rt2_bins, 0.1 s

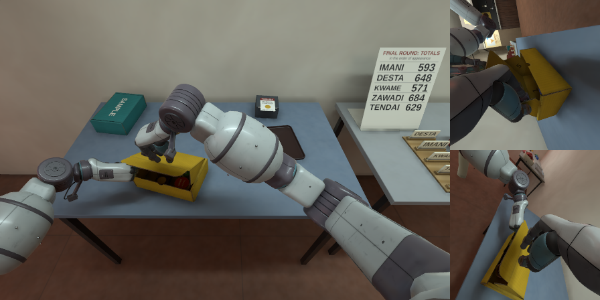R 606 100 236, 17 -10 -98, 44 90 -2, 17, tips 21 39 153, 30 76 154, 6 77 154. L 707 221 117, 80 -38 -46, 42 91 -1, 2, tips 22 -41 152, 29 -58 153, 6 -69 150. Base. Head -10 47. Camera 131 -14 750, 67 -12 -73, -17 -98 0

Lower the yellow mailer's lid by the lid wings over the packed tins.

0 130 130 127 128 128 128 217 128 128 128 128 128 128 128 128 128 128 128 128 128 128 128 255 128 128 128 128 128 128 128 128 128 128 128 128 128 128
